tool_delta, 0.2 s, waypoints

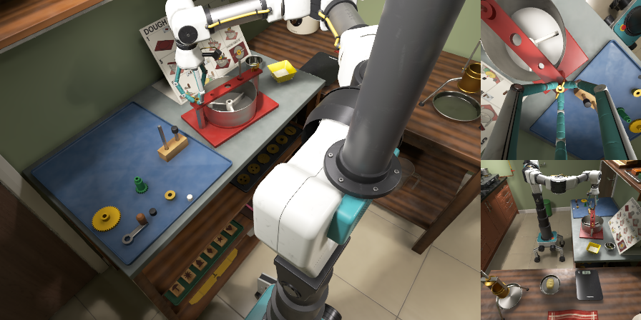R -175 694 824, -2 100 2, -51 1 -86, 12, tips 0 -13 199, 10 5 198, -11 6 198. Base. Camera 1677, -4 78 63, 100 5 0

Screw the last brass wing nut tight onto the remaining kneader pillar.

R500501501502502568488t499512496i490496496m512486493 B500500500
